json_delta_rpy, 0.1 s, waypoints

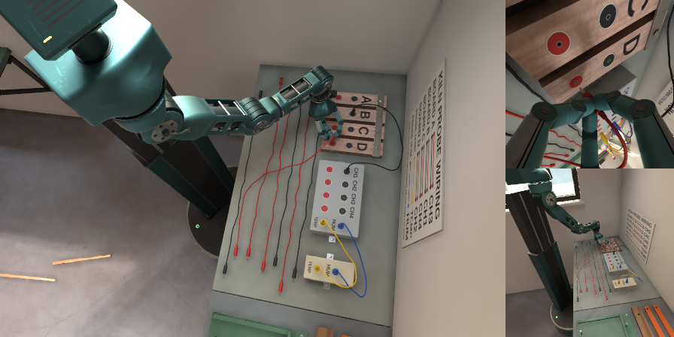R 259 425 78, 64 -22 -73, 71 -17 68, 1, tips 0 -2 149, 10 6 151, -10 6 150. Base. Camera 550 -42 1247, -33 15 -93, 70 70 -14

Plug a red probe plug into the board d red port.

{"arm": {"position": {"x": 0.0, "y": 0.8, "z": -14.0}, "rotation": {"roll": -0.1, "pitch": -0.7, "yaw": 0.0}, "grip": 0.19, "thumb": {"thumb_x": 0.0, "thumb_y": 13.9, "thumb_z": -9.3}, "index": {"index_x": -34.8, "index_y": -19.9, "index_z": -33.0}, "middle": {"middle_x": 33.8, "middle_y": -19.9, "middle_z": -32.1}}}
